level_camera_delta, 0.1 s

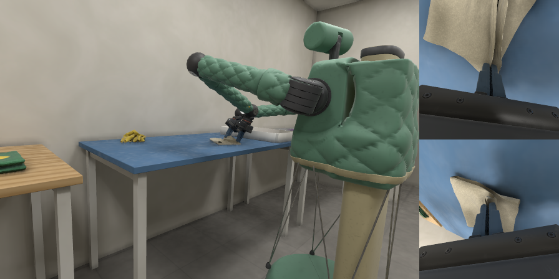R 128 205 1625, -48 79 -40, 70 61 37, 3. L 196 213 1519, -36 93 -6, 80 34 49, 2. Base. Camera 1040, 1 14 99, 100 -4 0

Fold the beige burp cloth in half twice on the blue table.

R502500500500500500506 L501501499500500500502 B500500500
